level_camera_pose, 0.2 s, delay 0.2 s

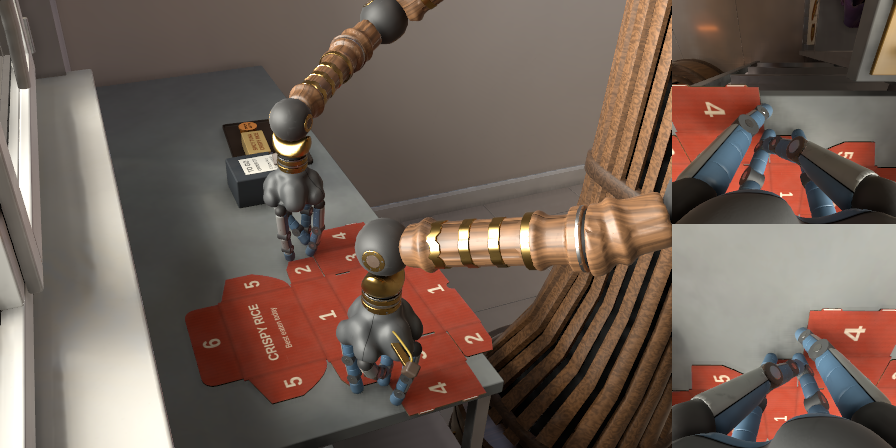R -85 856 1210, 0 100 0, 91 0 -41, 0, tips 0 26 162, 31 5 190, -1 33 189, -32 3 190. L 68 856 796, 0 100 0, -41 0 -91, 0, tips 0 -27 160, 32 -6 190, -1 -34 189, -34 -2 190. Base. Camera 1675, 0 56 83, 100 0 0
R479714553500600500591500459000t500500500i500500500m500500500r500500500 L517714449500600500459500409000t500500500i500500500m500500500r500500500 B500500500

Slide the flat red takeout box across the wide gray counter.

R485714557t500501499i501500500m500497500r500502499 L523714453501600500458500409000t500500499m500500499r501496499
